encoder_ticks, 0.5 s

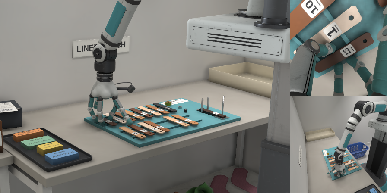R joints 0 76 75 0 29 -78, 644 -3 29, 0 0 -100, 22 98 0, 30, tips 0 -22 147, 109 -35 133, 14 19 147, -14 19 147, -113 -37 129. Torso joints 860. Camera -512 1264 596, 59 -77 -27, -79 -61 3
2052,2910,2903,2049,2378,1163,30,0,-22,147,109,-35,133,14,19,147,-14,19,147,-113,-37,129,860

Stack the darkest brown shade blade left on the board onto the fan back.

2052,2910,2904,2049,2378,1163,9,0,-12,142,110,-35,132,8,11,143,-8,11,143,-109,-35,132,860
